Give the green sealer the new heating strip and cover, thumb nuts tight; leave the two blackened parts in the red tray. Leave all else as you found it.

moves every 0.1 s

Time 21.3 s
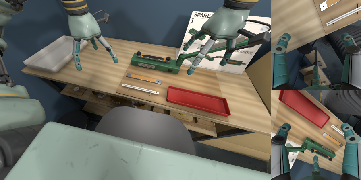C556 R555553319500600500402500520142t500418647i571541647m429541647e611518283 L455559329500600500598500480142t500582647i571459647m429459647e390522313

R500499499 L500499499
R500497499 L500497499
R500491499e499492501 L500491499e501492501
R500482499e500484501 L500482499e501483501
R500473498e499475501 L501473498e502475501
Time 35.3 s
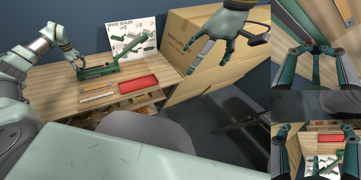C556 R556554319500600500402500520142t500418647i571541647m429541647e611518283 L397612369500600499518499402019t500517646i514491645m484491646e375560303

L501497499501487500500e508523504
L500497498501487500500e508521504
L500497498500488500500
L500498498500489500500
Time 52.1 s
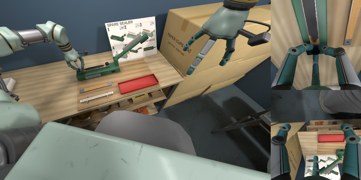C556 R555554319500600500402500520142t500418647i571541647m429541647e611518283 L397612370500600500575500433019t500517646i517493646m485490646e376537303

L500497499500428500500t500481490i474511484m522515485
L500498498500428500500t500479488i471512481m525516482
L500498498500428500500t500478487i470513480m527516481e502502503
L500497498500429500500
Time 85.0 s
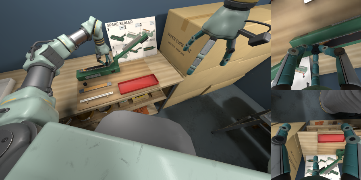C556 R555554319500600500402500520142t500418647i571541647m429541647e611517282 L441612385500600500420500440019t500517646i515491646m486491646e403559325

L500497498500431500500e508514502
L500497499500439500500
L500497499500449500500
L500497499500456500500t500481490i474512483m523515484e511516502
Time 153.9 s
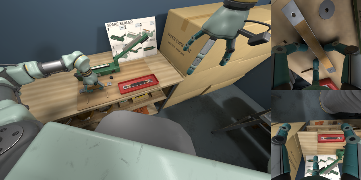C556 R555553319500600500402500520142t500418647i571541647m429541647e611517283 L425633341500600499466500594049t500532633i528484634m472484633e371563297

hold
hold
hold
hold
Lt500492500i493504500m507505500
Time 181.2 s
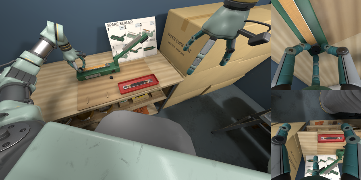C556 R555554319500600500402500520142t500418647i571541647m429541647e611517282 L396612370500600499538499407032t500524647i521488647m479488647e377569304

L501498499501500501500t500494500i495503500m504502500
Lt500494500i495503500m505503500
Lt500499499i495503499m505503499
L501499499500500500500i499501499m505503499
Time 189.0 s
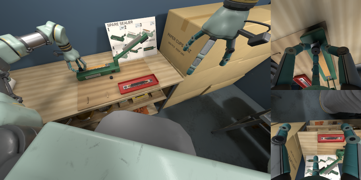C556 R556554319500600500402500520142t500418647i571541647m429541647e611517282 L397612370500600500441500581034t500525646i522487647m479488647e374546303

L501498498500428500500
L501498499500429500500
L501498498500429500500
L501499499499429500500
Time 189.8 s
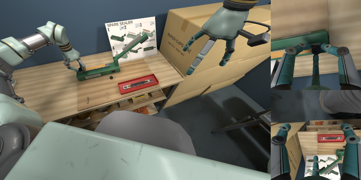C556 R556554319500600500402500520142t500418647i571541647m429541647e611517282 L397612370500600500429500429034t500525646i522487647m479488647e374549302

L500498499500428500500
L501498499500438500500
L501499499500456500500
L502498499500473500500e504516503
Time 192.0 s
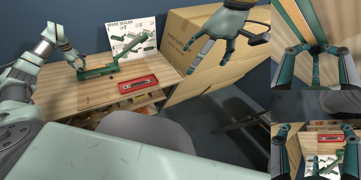C556 R555554319500600500402500520142t500418647i571541647m429541647e611517282 L396612370500600500538500408034t500525646i521487647m479488647e378570304

Li495503500
Lt500495500i496503500m504503500
Lt500495500i496503500m505502500
Lt500495500i500501500m505502500
L500499499500501500500t500496498i494504497m506503497
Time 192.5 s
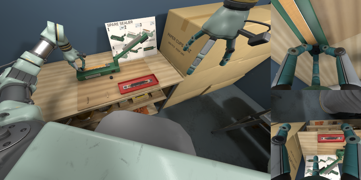C556 R555554319500600500402500520142t500418647i571541647m429541647e611517282 L396612370500600500538500408023t500519647i517490647m483490647e378570304

L500499499t500492495i487507493m512507493
L501499499500505500500t500490494i484509491m514509491
L501498499500524500500i485508492m513508493
L501498498500547500500
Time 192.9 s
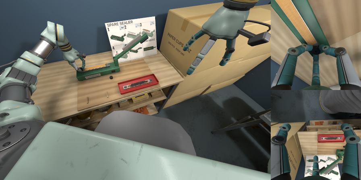C556 R555554319500600500402500520142t500418647i571541647m429541647e611517282 L396612370500600500530500404020t500519646i515491646m484492646e378569304

L501498498500563500500
L501498498500569500500t500489496m514506493e495480499
L500498498500571500500t500489495i487509492m515507492
L500497498500571500500t500488495i486510492m516507491
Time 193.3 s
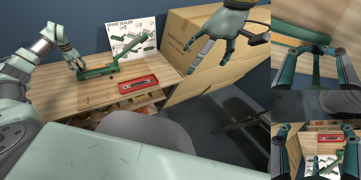C556 R555554319500600500402500520142t500418647i571541647m429541647e611517282 L396612370500600500453500412020t500518646i515490646m484492646e375563303

L500498499500571500500
L500498499500571500500t500489495
L501498499500571500500
L501498499500571500500
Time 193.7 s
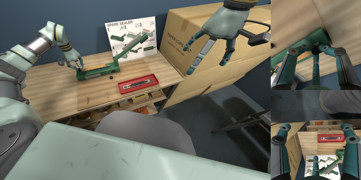C556 R555554319500600500402500520142t500418647i571541647m429541647e611517282 L396612370500600500402500478020t500518646i515490646m484492646e375559303

L501498499500571500500
L500498498500571500500
L500498498500571500500
L501498499500571500500
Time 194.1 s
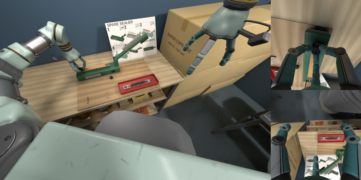C556 R555554319500600500402500520142t500418647i571541647m429541647e611517282 L396612370500600500420500560020t500518646i515490646m484492646e374556303

L501498499500572500500
L501498499500572499500
L501498499500572500500i486511492m516507492
L501498499500571500500
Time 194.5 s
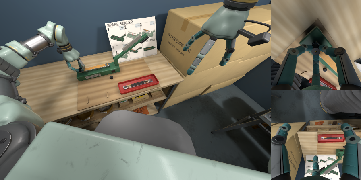C556 R555554319500600500402500520142t500418647i571541647m429541647e611517283 L396612370500600500494500600020t500518646i515490646m484492646e374554303

L501498498501571500500
L501498498500571500500
L501498498500571500500
L501498499500571500500
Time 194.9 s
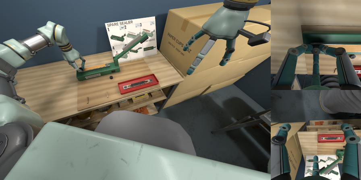C556 R556554319500600500402500520142t500418647i571541647m429541647e611517282 L396612370500600500571500570020t500518646i515491646m484492646e374551302

L501498499500572500500
L501498499500572500500
L501498499500572500500
L501498498500571500500
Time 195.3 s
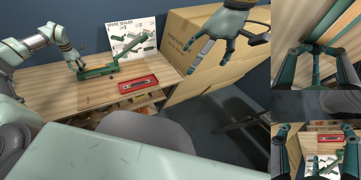C556 R556554319500600500402500520142t500418647i571541647m429541647e611517282 L396612370500600500600500502020t500518646i515491646m484492646e374549303

L501498498500571500500
L501498498500568500500
L501498498500550500500
L501498499500530500500
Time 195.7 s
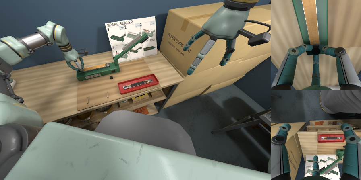C556 R556554319500600500402500520142t500418647i571541647m429541647e611517282 L396612370500600500563500423020t500518646i515491646m484491646e374548302

L501498499500516500500
L501498498500510500500
L501498498500509500500
L501498498500509500500
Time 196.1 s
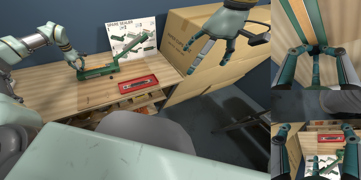C556 R556554319500600500402500520142t500418647i571541647m429541647e611517282 L396612370500600500549500413020t500518646i515491646m484491646e374547302

L501498498500509500500
L501498498500509500500
L501498498500508500500
L501498499500508500500
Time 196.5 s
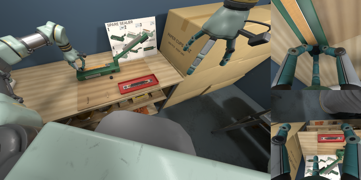C556 R556554319500600500402500520142t500418647i571541647m429541647e611517282 L396612370500600500540500408020t500518646i515491646m484491646e374547302

L501498499500509500500
L501498498500509500500
L501498498500509500500
L502498499500509500500e504495504
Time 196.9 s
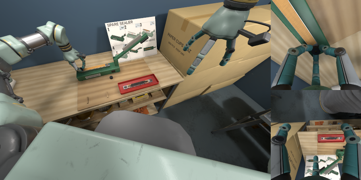C556 R556554319500600500402500520142t500418647i571541647m429541647e611517282 L396612370500600500530500405020t500518646i515491646m484491646e374547303

L504499499500510500500e507482507
L502498498500509500500e508471506
L500497498
Li488511492m517506491
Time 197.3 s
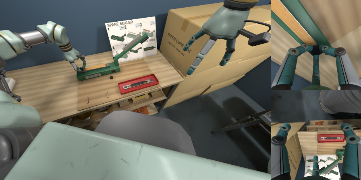C556 R556554319500600500402500520142t500418647i571541647m429541647e612517282 L397612370500600500520500402020t500518646i515491646m484492646e375540303

hold
hold
hold
hold
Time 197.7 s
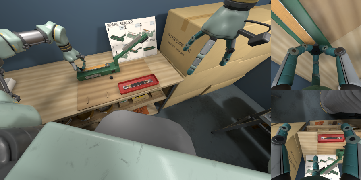C556 R556554319500600500402500520142t500418647i571541647m429541647e611517282 L396612370500600500520500402020t500518646i516491646m485491646e375539303

hold
L501497498
hold
Li485510491m515508492
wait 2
Lt500494497i492505496m508504496
Lt500499500i500501500m501500500
L501497498t500502500i501500500m499499500
L501497498500496500500t500503500i502499500m498499500
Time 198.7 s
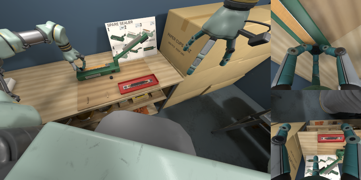C556 R556554319500600500402500520142t500418647i571541647m429541647e611517282 L396612370500600500520500402024t500520646i517490647m483490646e375539303

L501498498500476500500t500504500i503499500m497498500
L501498498500453501500t500503500
L501498499500436501500e503500503
L500498499500430501500t500501500i502499500m498499500
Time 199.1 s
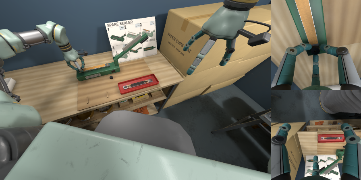C556 R556554319500600500402500520142t500418647i571541647m429541647e611517282 L396612370500600500568500427030t500523646i520489647m480488646e375540303

L500498499501429500500t500501500i502499500
L500499498500429500500t500502500
L501499498500429500500i501499500m499500500
L501498499500429500500
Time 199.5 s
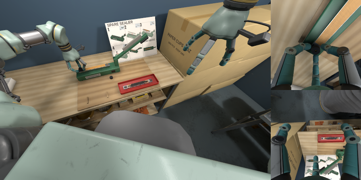C556 R555554319500600500402500520142t500418647i571541647m429541647e611517283 L396612370500600500600500504033t500525646i522488647m479488646e375541303

L501498499500429500500
L501498499500429500500
L501498498500428500500
L501498498500428501500
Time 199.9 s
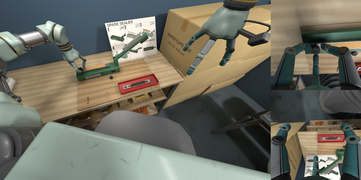C556 R555554319500600500402500520142t500418647i571541647m429541647e611517282 L396612370500600500562500579034t500525646i522488647m479488646e374543303

L500499498500428501500
L501498499500429500500e502502502
L501498499500429500500
L501498499500429500500
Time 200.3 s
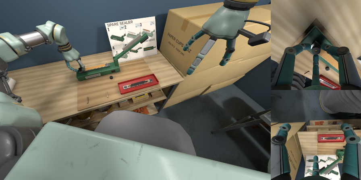C556 R556553319500600500402500520142t500418647i571541647m429541647e611517282 L396612370500600500480500598034t500525646i522488647m479488646e374544303

L501498499500429500500
L501498498500429500500
L500498498500429500500
L500498498500428500500
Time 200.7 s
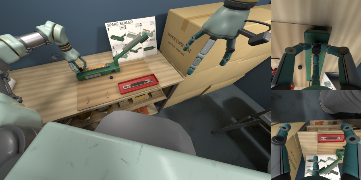C556 R556553319500600500402500520142t500418647i571541647m429541647e611517282 L396611370500600500413500549034t500525646i522488647m479488646e374545302

L501499499500428500500
L501498499500429500500
L501499499500429500500
L501498499500429500500e503503504
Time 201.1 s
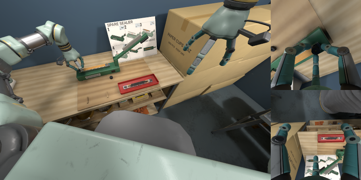C556 R555553319500600500402500520142t500418647i571541647m429541647e611517282 L396612370500600500406500466034t500525646i522488647m479488647e374548302

L501499498500429500500
L501497499500429500500
L501498498500428500500
L501498499500431500500
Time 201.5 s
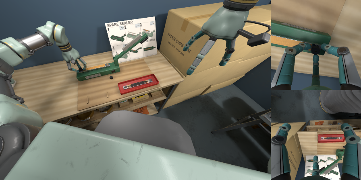C556 R555554319500600500402500520142t500418647i571541647m429541647e611517283 L396612370500600500465500406034t500525646i522488647m479488646e374549302

L501499499500447500500
L501498499500466500500e504510504
L501498499500479500500e504521503
L501498499500484500500e505530503
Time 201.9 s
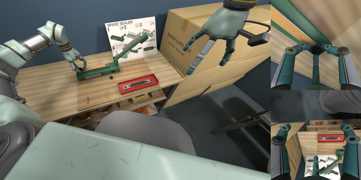C556 R556554319500600500402500520142t500418647i571541647m429541647e611517283 L397612370500600500508500400034t500525646i522488647m479488646e374553302

L500499498500485500500e507535504
L500499498500485500500e508532504
L500498498500484500500e509529504
L501498499500485500500
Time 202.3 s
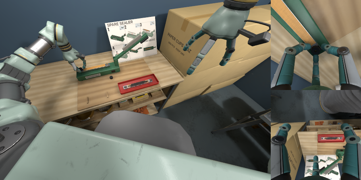C556 R556553319500600500402500520142t500418647i571541647m429541647e611517282 L396612370500600500526500404034t500525646i522488647m479488646e376564303

L501498499500487500500
L501498499500490500500
hold
L501498499501496500500
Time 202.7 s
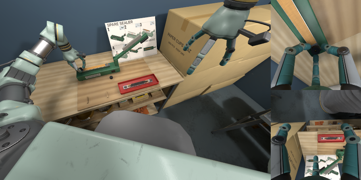C556 R555553319500600500402500520142t500418647i571541647m429541647e611517282 L396612369500600499537499407034t500525646i522488647m479488646e377569303

L501498499
hold
L501498498500500501500
hold
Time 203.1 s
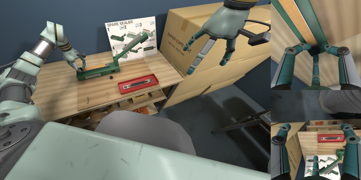C556 R555553319500600500402500520142t500418647i571541647m429541647e611517282 L396612370500600500538500408034t500525646i522488647m479488646e378570303

hold
Lt500498500i497502500m503502500
L500499499t500496500i495503500m504502500
Lm504502500
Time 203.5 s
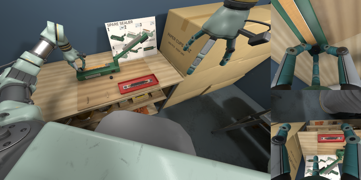C556 R555553319500600500402500520142t500418647i571541647m429541647e611517282 L396612370500600500538500408028t500522646i519489647m481489647e377570303

L500499499500501500500t500496501i495503500m504502500
Lt500496500i499500499m504502500
Lt500495500i500500499m504503500
Lt500498499i496502498m503502499
L501498499500504500500t500494497i490506496m507504496
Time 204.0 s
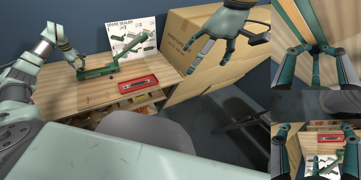C556 R555553319500600500402500520142t500418647i571541647m429541647e611517283 L396612370500600500537500407023t500519647i518490647m484491647e378570304

L501498499500524500500t500491496i485508494m511506494
L501498499500547500500t500491496m511506494
L501498498500563500500i488508494m512505494
L501498498500569500500e495480499
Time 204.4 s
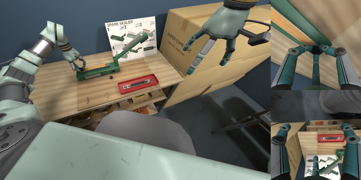C556 R555553319500600500402500520142t500418647i571541647m429541647e611517282 L396612370500600500494500400021t500519646i516490647m484492646e377567303

L501498498500571500500
L501498498500571500500
L501498498500571500500t500490496i487509493m514506493
L500498498500571500500t500489495i485510492m515507492
